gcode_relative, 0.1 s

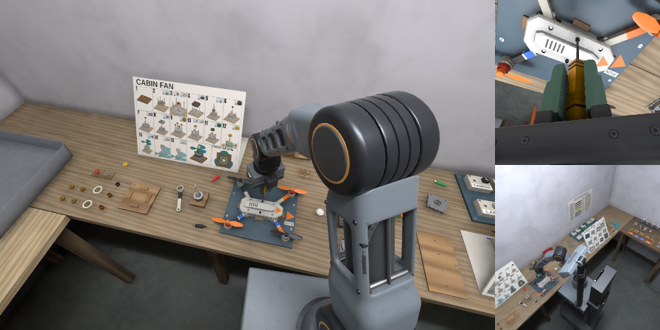R 419 184 128, 0 0 -100, 52 -85 0, 17. Base. Head 8 52. Camera 14 177 748, 61 9 -79, 14 -99 0

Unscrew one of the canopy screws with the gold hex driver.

G91 G1 X0.0 Y0.0 Z0.0 A0.0 B0.0 C-12.7 S0.0
